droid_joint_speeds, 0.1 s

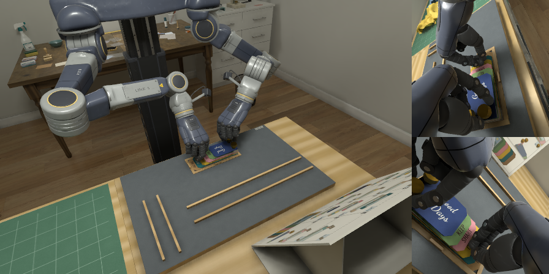R joints 14 77 -103 110 37 -89 91, 410 4 45, 0 -10 -99, 99 14 -1, 0, tips 14 41 124, 23 48 124, 6 49 125, -10 43 58, -21 41 52. L joints 62 54 -83 110 77 -75 -33, 401 122 65, 1 0 -100, -27 96 0, 2, tips 1 -34 125, 29 -57 126, 7 -45 69, -10 -41 62, -21 -41 55. Torso joints 530. Base. Camera 955 -198 571, -73 31 -61, 44 90 -6

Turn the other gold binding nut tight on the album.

[0.00, 0.00, 0.00, 0.00, 0.00, 0.00, 0.00, 1.00, 0.000, 0.000, 0.000, 0.000, 0.000, 0.000, 0.000, 0.000, 0.000, 0.000, 0.000, 0.000, 0.000, 0.000, 0.000, 0.00, 0.00, 0.00, 0.00, 0.00, 0.00, 0.00, 0.90, 0.046, 0.028, -0.001, -0.044, -0.026, -0.001, 0.000, 0.000, 0.000, 0.000, 0.000, 0.000, 0.000, 0.000, 0.000, 0.000, 0.000, 0.000, 0.00]
